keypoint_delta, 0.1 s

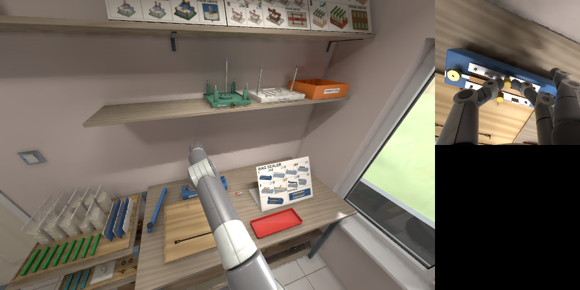R -122 786 773, 2 100 3, 83 -3 56, 12, tips 0 -19 175, 30 95 177, 0 16 177, -30 94 176. Base. Camera 886, 0 53 85, 100 0 0

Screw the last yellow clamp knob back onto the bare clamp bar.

R500507501509500507490501494t500513495i500500500m500479491r500500500 B500500500
